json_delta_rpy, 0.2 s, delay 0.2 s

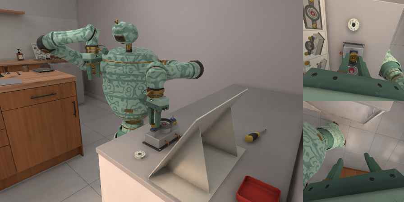R 385 -131 249, -1 0 -100, 99 -17 -1, 65. L 609 206 109, 0 0 -100, -68 -73 0, 25. Base. Camera 1313 249 447, -94 -8 -32, -9 100 2

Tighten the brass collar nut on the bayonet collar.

{"left": {"position": {"x": -0.8, "y": -0.6, "z": -0.1}, "rotation": {"roll": -0.2, "pitch": -0.2, "yaw": -25.4}, "grip": 0.00}}
